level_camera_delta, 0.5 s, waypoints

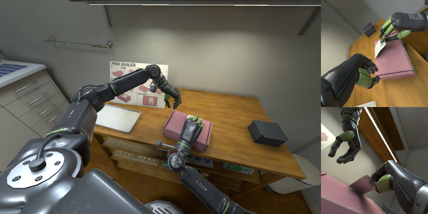R 166 434 371, 52 34 79, 15 -94 31, 0, tips 16 40 124, 22 51 125, 4 51 124, -12 45 120, -28 49 110. L 65 434 475, 0 100 1, -99 0 11, 15, tips 15 -32 124, 21 -62 125, 4 -62 125, -12 -63 121, -28 -64 110. Base. Head 30 43. Camera 1373, 0 68 73, 100 0 0

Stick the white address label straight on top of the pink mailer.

R490530480494501502500t502512496i498490496m500495497r500500500l500500500 L574511470500500500501t500500500i500500500m500500500r500500500l500499500 B500500500 E499500
